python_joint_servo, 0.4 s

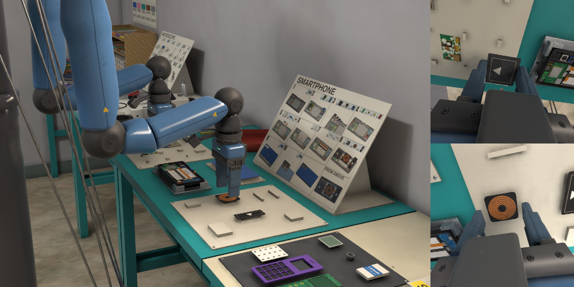R joints -4 -4 108 0 -104 4, 410 -191 37, 0 0 -100, 0 -100 0, 60. L joints -12 -11 121 0 -110 12, 350 159 67, 0 0 -100, 0 -100 0, 47. Torso joints 702. Base. Camera -170 -1396 585, 39 87 -31, 91 -41 0
right.servo_j([-0.071, -0.064, 1.885, 0.004, -1.822, 0.069])
right.gripper.move(0.060)
left.servo_j([-0.205, -0.198, 2.109, 0.003, -1.915, 0.208])
left.gripper.move(0.047)
torso.move(0.702)
base.move(0.000, 0.000, 0.000)

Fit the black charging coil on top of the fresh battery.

right.servo_j([-0.072, -0.068, 1.848, 0.004, -1.781, 0.069])
left.servo_j([-0.363, -0.180, 2.064, 0.003, -1.887, 0.358])
left.gripper.move(0.045)
